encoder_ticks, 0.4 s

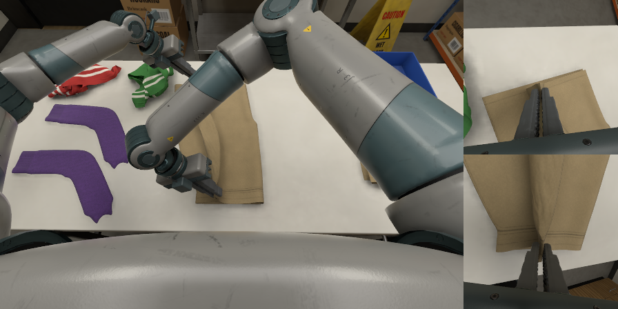R joints 86 -16 -118 106 -82 88 -61, 306 48 851, -9 -49 -87, 5 -87 48, 8. L joints 65 37 -74 82 85 -57 34, 737 144 881, 24 -50 -83, -13 -87 48, 6. Torso joints 752. Base. Head 0 63. Camera 120 3 1456, 45 0 -89, 0 -100 0
3024,1869,708,3252,1119,3047,1354,8,2792,2471,1205,2976,3017,1401,2431,6,752,0,0,2048,2049,2763

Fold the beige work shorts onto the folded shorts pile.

2967,1835,701,3176,1113,3124,1337,7,2725,2481,1247,2892,3121,1435,2254,7,752,0,0,2048,2048,2763
